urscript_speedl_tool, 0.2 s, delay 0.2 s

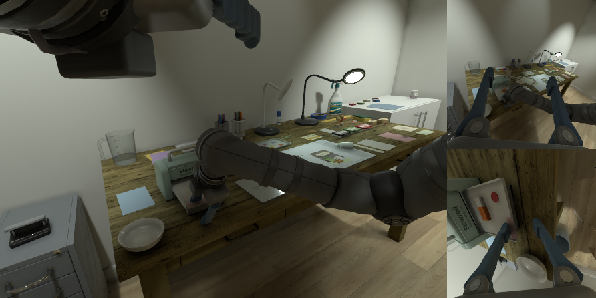R -81 371 530, -26 85 46, 42 53 -74, 54. L -41 -32 253, 10 7 99, 99 0 -10, 124. Camera 1172, -2 35 94, 100 5 0

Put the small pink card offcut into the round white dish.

speedl(in_tool([0.001, -0.022, 0.006, 0.48, -0.02, -0.01]), a=5) # right
rq_move(150) # right
speedl(in_tool([0.000, 0.000, 0.000, 0.00, 0.00, 0.00]), a=5) # left
rq_move(0) # left
